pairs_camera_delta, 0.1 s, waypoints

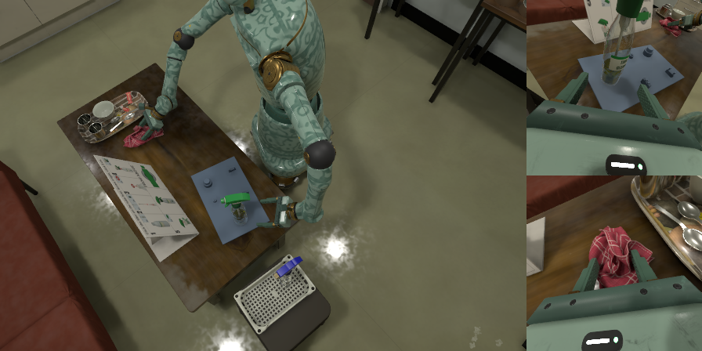R -586 -205 1626, -69 62 36, -48 -77 42, 58. L -5 148 1334, -87 10 48, 14 -88 44, 88. Base. Camera 1866, -4 -45 -89

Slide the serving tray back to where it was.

R: position x=+4 y=-14 z=-16 rotation rx=+0.0 ry=-0.1 rz=+0.0 grip=+18 | L: position x=+0 y=+0 z=+0 rotation rx=+0.1 ry=-0.5 rz=+0.5 | base forward=+0 left=-1 turn_left=+0.0
